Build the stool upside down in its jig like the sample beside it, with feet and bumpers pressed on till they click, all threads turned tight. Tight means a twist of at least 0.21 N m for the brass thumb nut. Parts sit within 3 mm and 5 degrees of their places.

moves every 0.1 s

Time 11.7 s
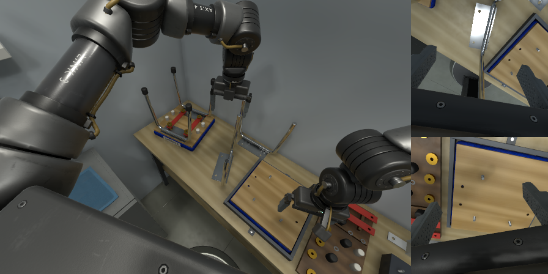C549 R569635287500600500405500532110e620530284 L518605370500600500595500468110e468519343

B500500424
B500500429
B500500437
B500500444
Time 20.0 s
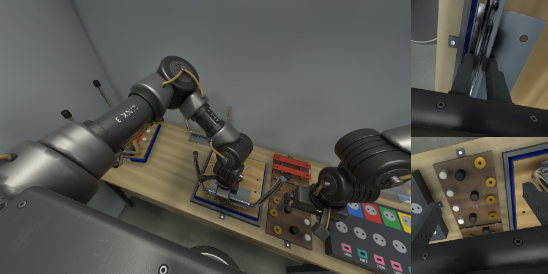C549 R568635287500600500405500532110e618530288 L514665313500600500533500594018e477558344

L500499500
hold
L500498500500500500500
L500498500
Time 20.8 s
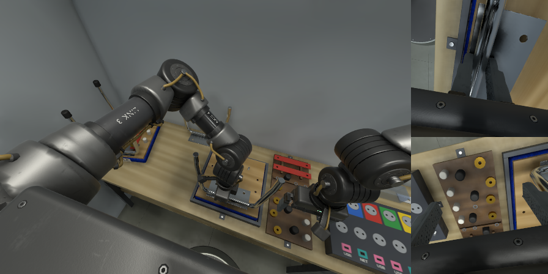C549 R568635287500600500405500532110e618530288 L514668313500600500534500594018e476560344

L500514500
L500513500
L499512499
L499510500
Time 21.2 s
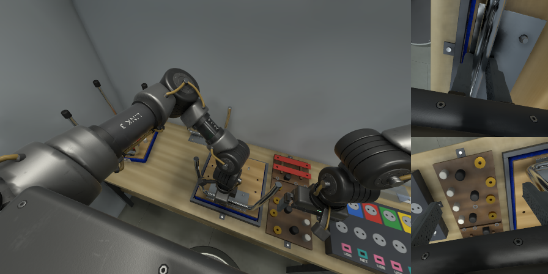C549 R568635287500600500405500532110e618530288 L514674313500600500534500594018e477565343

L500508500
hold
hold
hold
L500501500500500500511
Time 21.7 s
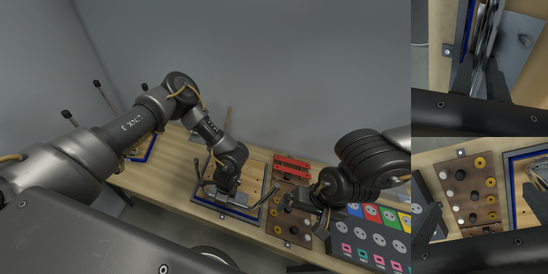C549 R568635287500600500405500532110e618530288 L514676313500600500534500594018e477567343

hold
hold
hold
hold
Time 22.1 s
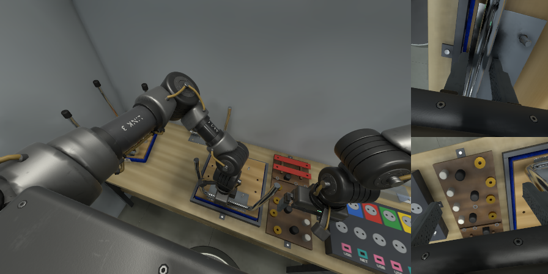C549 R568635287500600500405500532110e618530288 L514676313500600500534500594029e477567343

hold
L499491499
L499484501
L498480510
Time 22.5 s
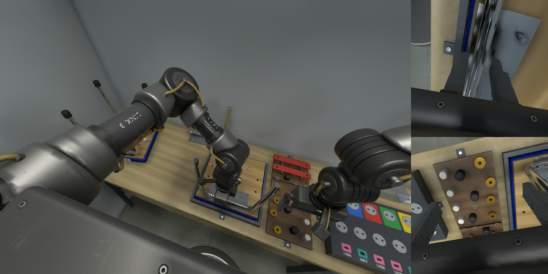C549 R568635287500600500405500532110e618530288 L514672314500600500534500594029e476565343

L496481519
L494486533
L492492545e473492511
L490496552e469499511
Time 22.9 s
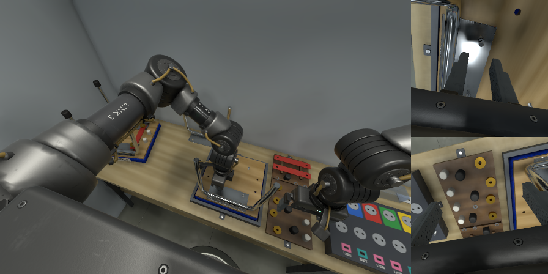C549 R568635287500600500405500532110e618530288 L511667329500600500534500594029e468559347

L489498553
L490498553
L490498555501500499500
L490499555504500499500
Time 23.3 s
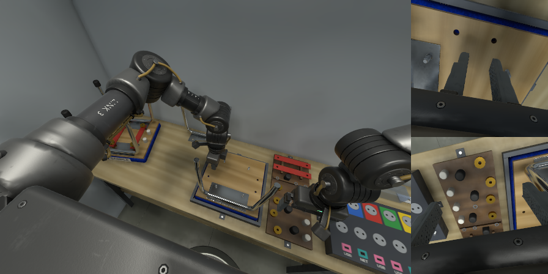C549 R568635287500600500405500532110e618530288 L507666352501600501534499594029e459557350

L488501555506500498500
L487502555509500497500e481506503
L485504556511499496500e475514503
L484506554511499496500e476517502
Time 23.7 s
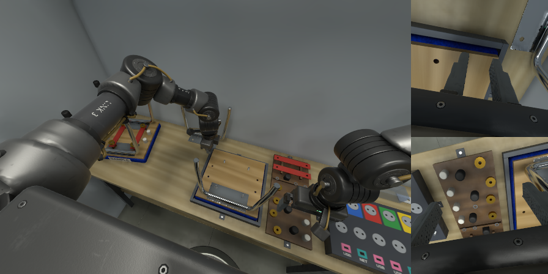C549 R568635287500600500405500532110e618530288 L501668375505599513533486593029e452561351

L482508553511499497500
L482509553510499497500
L483508553509499497500e490516499
L483510549508499497500e492521498
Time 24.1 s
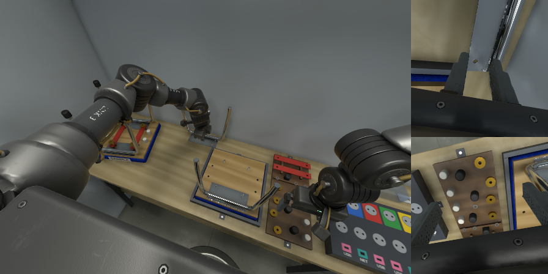C549 R568635287500600500405500532110e618530288 L493671397509596526531473591029e446566351

L485512544507500498500
L488512534506500498500
L494511522
L499507510
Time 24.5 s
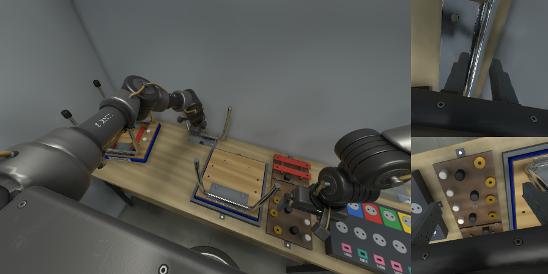C549 R568635287500600500405500532110e618530288 L489676410511594532531466589029e447574350

L501503503501500500500
hold
hold
hold
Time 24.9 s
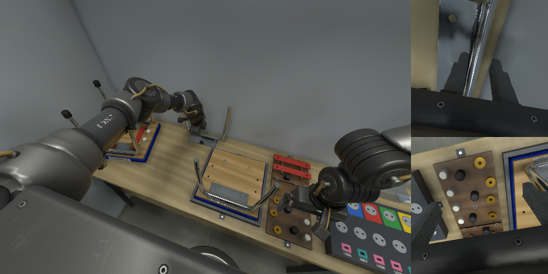C549 R568635287500600500405500532110e618530288 L489676410511594533531466589029e448575349

hold
L502506502
L503513503500499499500
L503519504
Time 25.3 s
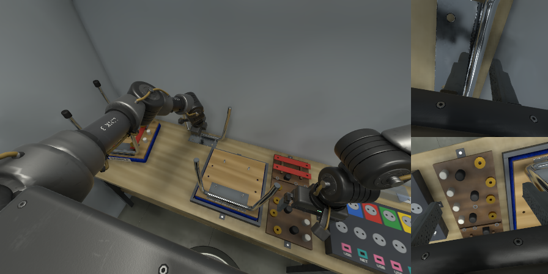C549 R568635287500600500405500532110e618530288 L490679411511594533530466589029e450577349

L502522506
L502519507
L502514505
hold
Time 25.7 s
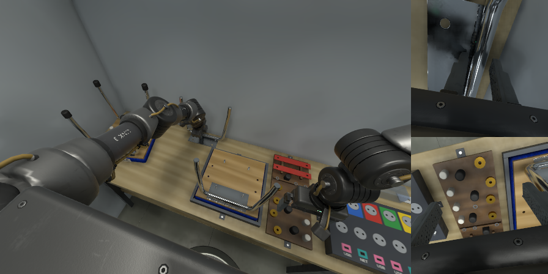C549 R568635287500600500405500532110e618530288 L491687413511594532530466589029e458587344

L501502500
L500501500
L500501500500500500471
hold
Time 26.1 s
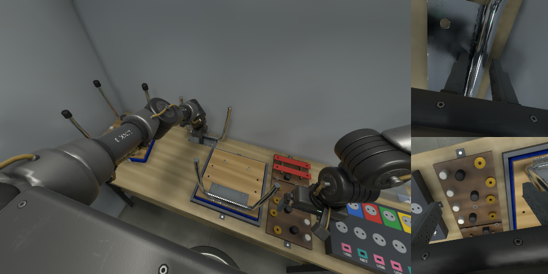C549 R568635287500600500405500532110e618530288 L491687414511594532530466589029e459588343

hold
hold
hold
hold
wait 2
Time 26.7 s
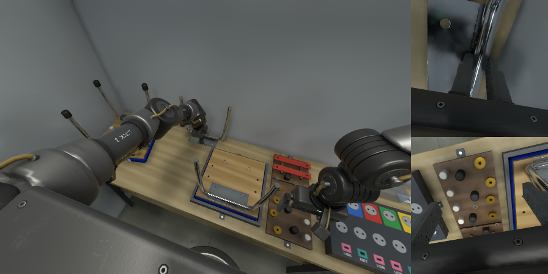C549 R568635287500600500405500532110e618530288 L491687414511594533530466589018e459588343

L500494500
L500485500
L501473501
L501468498
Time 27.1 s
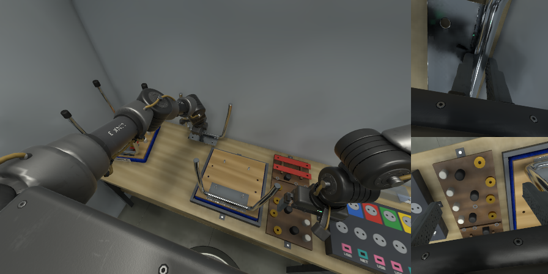C549 R568635287500600500405500532110e618530287 L491680413510594533530466589018e455582346

L507467491
L515472483
L525480474
L532486466
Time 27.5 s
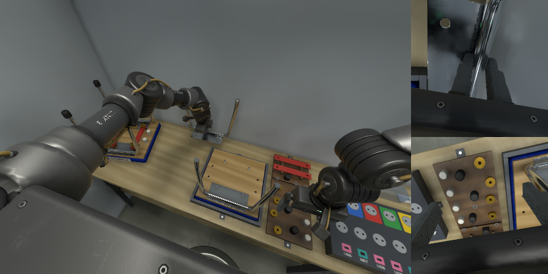C549 R568635287500600500405500532110e618530288 L498670405511594533530465589018e451571350

L535489462
L537489460
L536490460
L538490459499501499500
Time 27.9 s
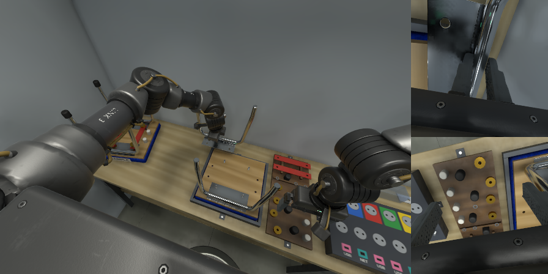C549 R568635287500600500405500532110e618530288 L513666389511594533530465589018e456567349

L537490460
L537490461500501500500
L534492463500501500500
L531494466
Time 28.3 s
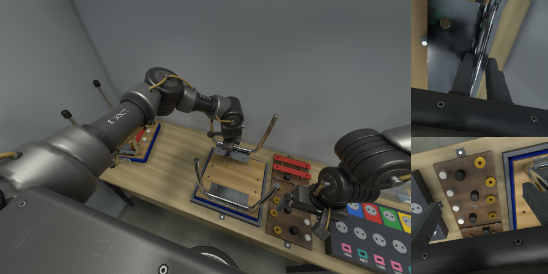C549 R568635287500600500405500532110e618530288 L528663374511594533531466589018e466566347

L523498475500501499500
L514502483
L506503492
hold
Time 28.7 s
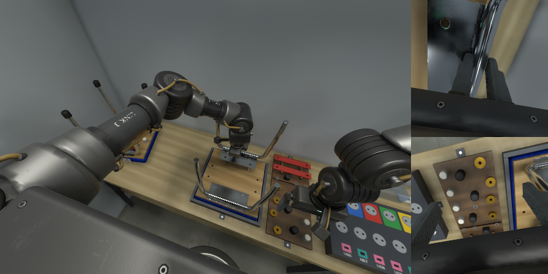C549 R568635287500600500405500532110e618530288 L533664368512594533531465589018e472567344

hold
L500498499
hold
hold
L500503500
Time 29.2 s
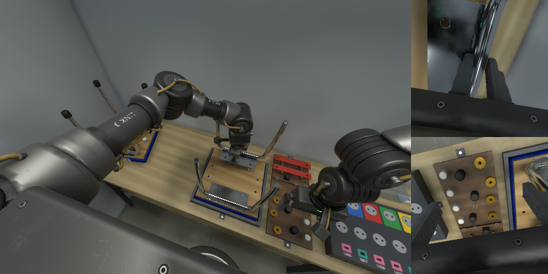C549 R568635287500600500405500532110e618530288 L533664368512594533531465589018e472568344

L500508500
L499513499
L500514499
L500514499
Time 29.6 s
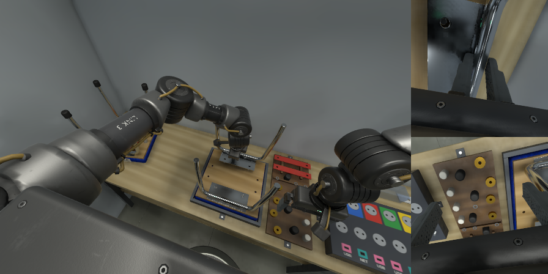C549 R568635287500600500405500532110e618530288 L533670368512594532531466589018e473571343

L500512499
L499510499
L500508499
L500503500
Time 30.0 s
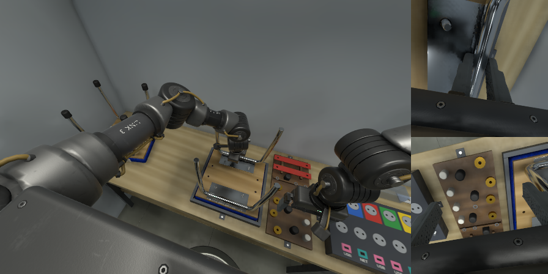C549 R568635287500600500405500532110e618530288 L533674367512594532531466589018e474575342

L500500500
hold
hold
L500500500500500500511
hold
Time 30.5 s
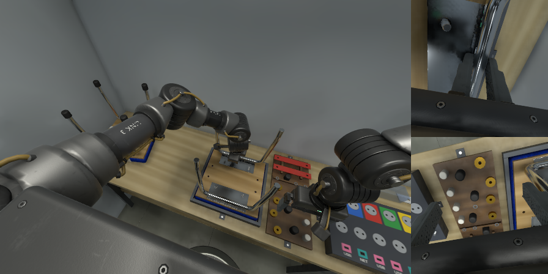C549 R568635287500600500405500532110e618530288 L534675368512594533531465588018e474575342

hold
hold
hold
hold
L498492497
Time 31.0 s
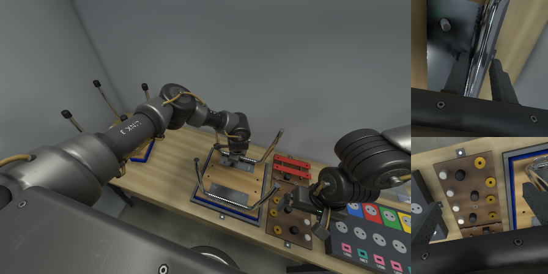C549 R568635287500600500405500532110e618530288 L534675368512594533531465588029e474575342

L496483493
L490471491499500500500
L483465489498500501500
L474459489497500501500
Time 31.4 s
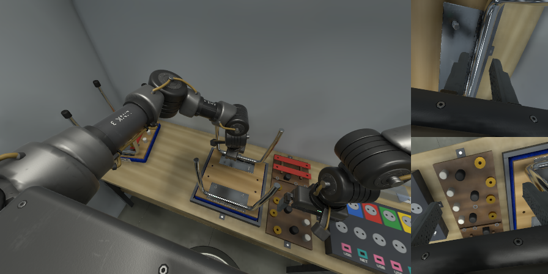C549 R568635287500600500405500532110e618530288 L528662364511594531532467589029e469567346

L467456489496500501500
L464454489496500501500
L463454490495500502500
L464455494493500503500
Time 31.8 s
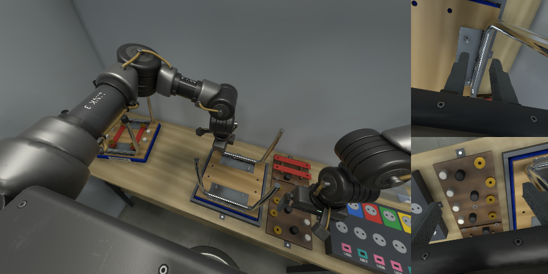C549 R568635287500600500405500532110e618530288 L514643359510596526532473591029e454553351

L465455500491500504500
L465455507487500505500e472456499
L466455514485500506500e478449495
L469453519486500505500e483451492
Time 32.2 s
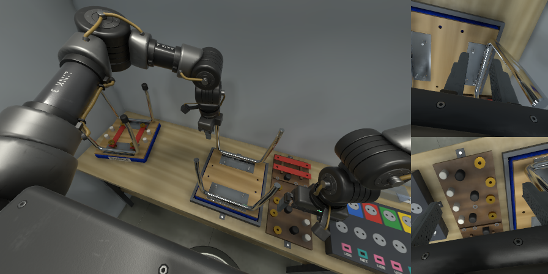C549 R568635287500600500405500532110e618530288 L499625363503600508533491594029e442536351

L472453522490500504500
L475454525494500503500e488465490
L477453527e491462487
L478452528e493465487
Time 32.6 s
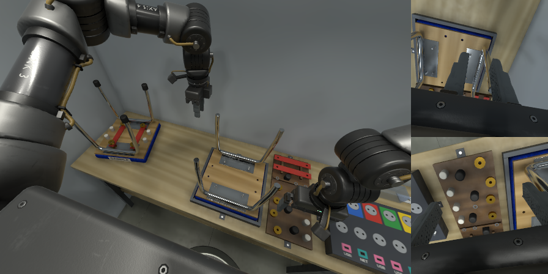C549 R568635287500600500405500532110e618530288 L489605374500600501534499594029e436520347

L478454527499500500500e495473489
L482463522e499478490
L486471518e504478489
L493484510
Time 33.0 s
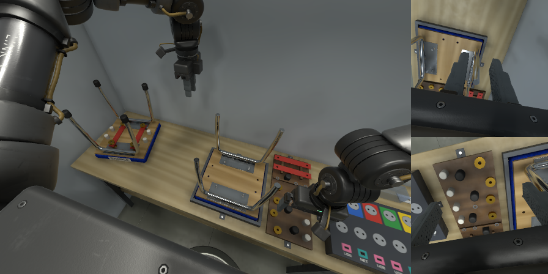C549 R568635287500600500405500532110e618530288 L482590382501600500534500594029e435509342

hold
L500500500
hold
hold
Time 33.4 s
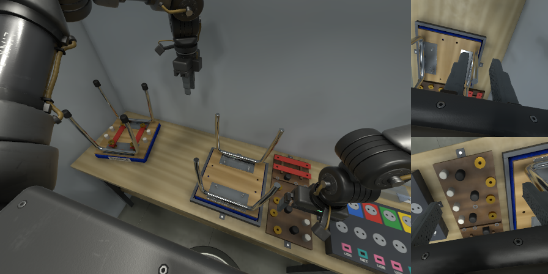C549 R568635287500600500405500532110e618530288 L482590383500600500534500594029e436508341

hold
R504489502
R508476506
R512464509
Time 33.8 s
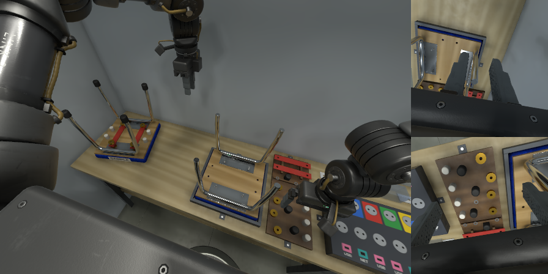C549 R570628289500600500405500532110e620525285 L482590383500600500534500594029e436508341

R513458512
R509455515e505462474
R503457518e498463480
R498464518
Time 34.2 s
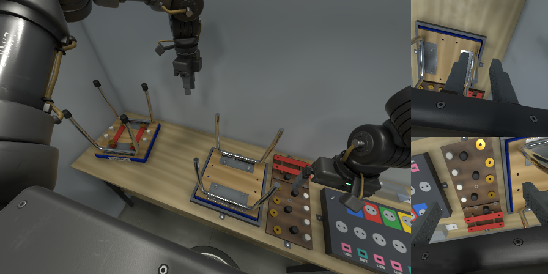C549 R573610296500600500405500532110e622511275 L482590383500600500534500594029e436508342

R496473516
R497485510
hold
hold
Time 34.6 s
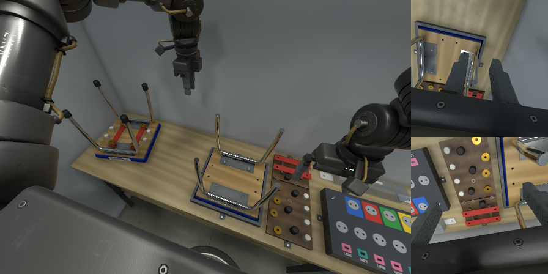C549 R572605299500600500405500532110e620506273 L482590383500600500534500594029e436508341

hold
hold
hold
B500500503
B500500514
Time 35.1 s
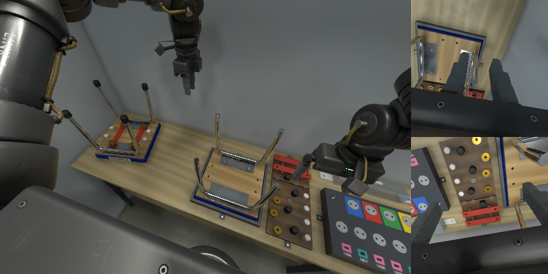C549 R572605299500600500405500532110e620506273 L482590383500600500534500594029e436508341

B500500530
L497500500 B500500546
R497499501 B500500558
B500500566
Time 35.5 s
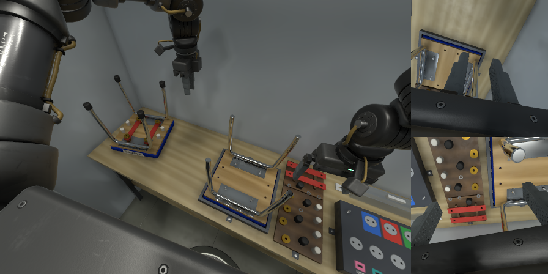C549 R572605299500600500405500532110e619506273 L481590383500600500534500594029e435508342

R498500501 L497500500 B500500571
R500500500 B500500573
R500500499 B500500570
B500500564
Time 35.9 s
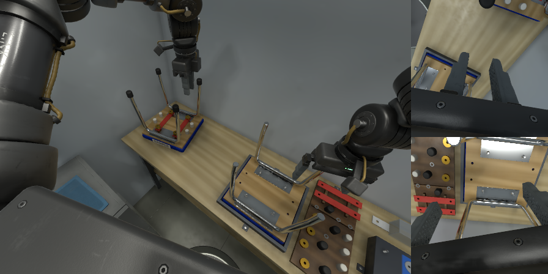C549 R572605299500600500405500532110e620506273 L481590383500600500534500594029e435508341

B500500554
R501500499 L501500500 B500500543
L502500499 B500500527
L503500499 B500500511
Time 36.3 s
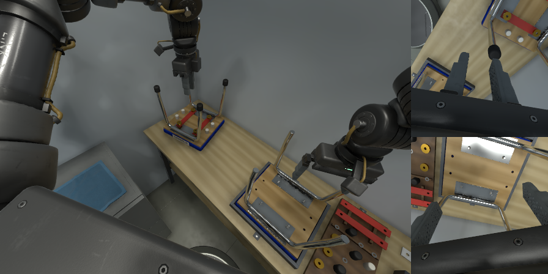C549 R572605299500600500405500532110e620506273 L481590383501600500534500594029e436508341

R503500498 L504499499
hold
hold
hold
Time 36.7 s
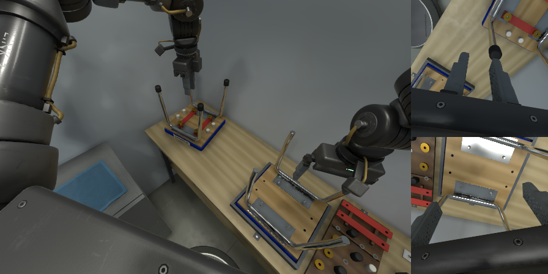C549 R572605299500600500405500532110e620506273 L482590383500600500534500594029e435508342

hold
hold
hold
hold
